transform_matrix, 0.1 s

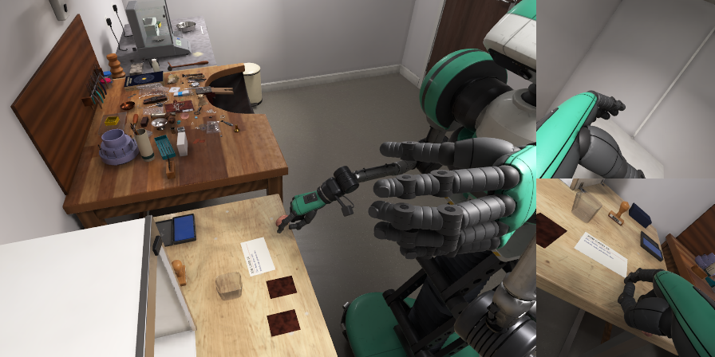R 435 -205 25, 20 -2 -98, 97 -9 21, 0, tips 33 78 94, 29 109 121, 5 40 64, -10 37 59, -22 38 55. L 498 266 660, 86 -50 -11, -50 -81 -31, 96, tips 15 12 123, 21 -106 124, 4 -106 125, -13 -107 122, -28 -104 102. Camera 645 467 854, -13 -74 -66, -97 22 -5
right matrix: 0.097 0.974 0.204 0.435 0.995 -0.094 -0.024 -0.205 -0.004 0.205 -0.979 0.025; gripper: 0.000; thumb: 0.033 0.078 0.094; index: 0.029 0.109 0.121; middle: 0.005 0.040 0.064; ring: -0.010 0.037 0.059; little: -0.022 0.038 0.055
left matrix: -0.069 -0.504 0.861 0.498 -0.321 -0.806 -0.498 0.266 0.944 -0.311 -0.107 0.660; gripper: 0.096; thumb: 0.015 0.012 0.123; index: 0.021 -0.106 0.124; middle: 0.004 -0.106 0.125; ring: -0.013 -0.107 0.122; little: -0.028 -0.104 0.102

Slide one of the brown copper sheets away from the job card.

right matrix: -0.039 0.977 0.207 0.451 0.999 0.038 0.007 -0.157 -0.001 0.207 -0.978 0.028; thumb: 0.033 0.078 0.095
left matrix: -0.069 -0.505 0.861 0.499 -0.321 -0.805 -0.498 0.266 0.944 -0.311 -0.107 0.660
